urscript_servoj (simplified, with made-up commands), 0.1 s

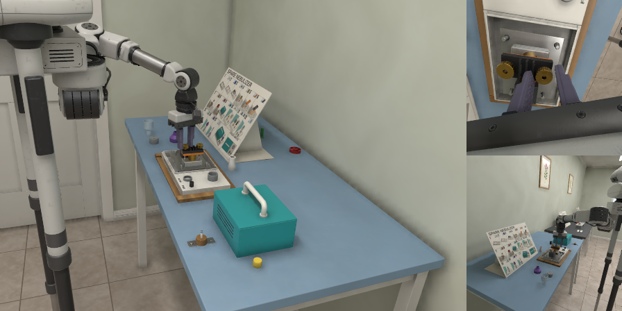R joints -77 107 95 135 81 75 -156, 577 63 948, 0 0 -100, -98 -19 0, 31. Torso joints 677. Base. Camera 13 -1093 1490, 50 76 -41, 85 -52 7
servoj([-1.3523, 1.8601, 1.6494, 2.3490, 1.4180, 1.3149, -2.7288])
rq_move(184)
set_torso([0.677])
set_base([0.000, 0.000, 0.0000])

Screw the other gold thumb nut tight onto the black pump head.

rq_move(255)
